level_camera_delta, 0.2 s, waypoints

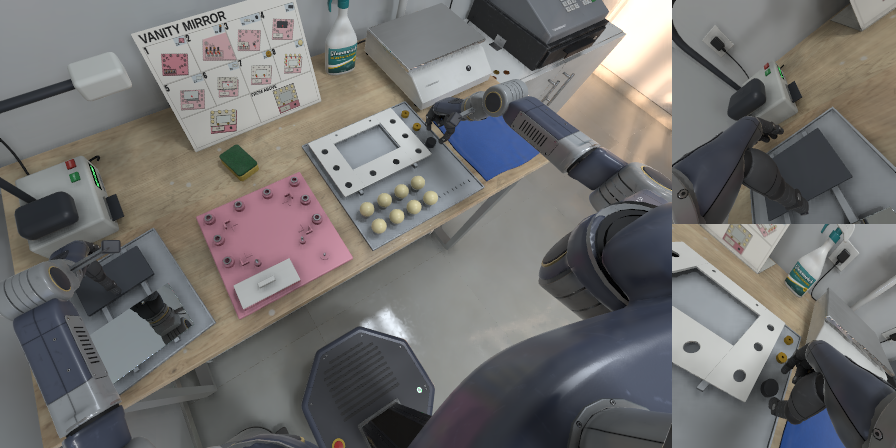R 311 677 628, 0 100 0, -51 0 86, 25, tips 15 19 124, 16 75 126, 6 43 74, -10 40 66, -21 39 60. L -483 670 208, 0 100 0, 64 0 -77, 96, tips 15 12 123, 21 -106 124, 4 -106 125, -13 -107 122, -28 -104 102. Base. Camera 1611, 3 90 44, 100 -3 0

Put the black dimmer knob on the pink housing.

R500520500500500500499t500500500i500500500m500500501r500500499l500500500 L499501499500500500500 B500500500
